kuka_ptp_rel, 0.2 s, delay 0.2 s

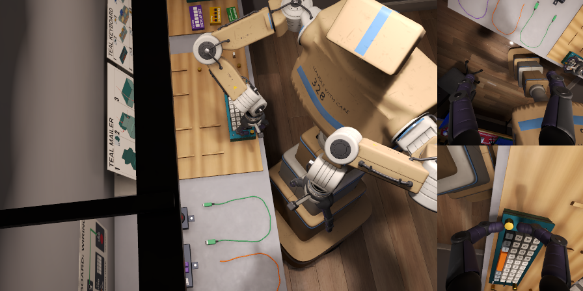R joints 76 24 -128 118 -56 -31 -164, 221 -218 46, 0 -1 -100, 96 -29 0, 19, tips 0 -18 130, 0 18 131. L joints 142 22 -112 99 -84 47 -110, 353 208 472, 0 0 -100, 0 -100 0, 126, tips 0 75 146, 0 -74 147. Torso joints 623. Base. Camera 721 395 1633, -21 -37 -91, -83 56 -3

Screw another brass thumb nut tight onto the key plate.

R: PTP_REL {A1 -0.71, A2 0.47, A3 0.99, A4 0.06, A5 -0.86, A6 -0.40, A7 7.67}
R: GRIP(11.2)
R: SET_thumb({thumb_x 0.0, thumb_y -3.8, thumb_z 0.0})
R: SET_index({index_x 0.0, index_y -1.7, index_z 0.0})
L: PTP_REL {A1 -0.02, A2 -0.03, A3 -0.03, A4 -0.06, A5 0.00, A6 0.00, A7 -0.05}
